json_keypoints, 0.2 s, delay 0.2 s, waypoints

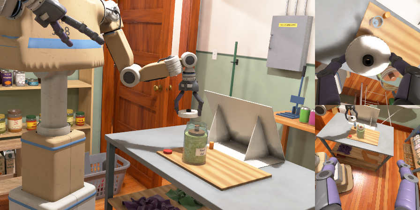R 353 -232 498, 27 75 -60, 96 -26 10, 126, tips 0 -74 146, 0 74 147. L 380 443 195, 7 4 -100, 100 3 7, 86, tips 0 53 146, 0 -50 147. Base. Camera 982 -933 530, -48 86 -20, 87 50 7
{"right": {"points": [320.6, -322.5, 570.0, 283.0, -213.0, 490.5, 423.1, -251.4, 505.5], "thumb": [0.0, -74.4, 146.1], "index": [0.0, 73.6, 146.7]}, "left": {"points": [372.0, 438.2, 314.9, 432.9, 444.7, 199.0, 327.4, 441.3, 191.6], "thumb": [0.0, 52.5, 146.1], "index": [0.0, -49.9, 147.0]}, "base": [0.0, 0.0, 0.000]}

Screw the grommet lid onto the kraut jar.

{"right": {"points": [319.4, -322.9, 570.2, 281.9, -213.4, 490.6, 422.1, -251.8, 505.8]}, "left": {"points": [386.5, 411.5, 344.2, 447.6, 417.2, 231.4, 356.8, 418.4, 219.4], "thumb": [0.0, 12.8, 139.2], "index": [0.0, 5.8, 130.2]}, "base": [-0.2, 0.2, -0.001]}
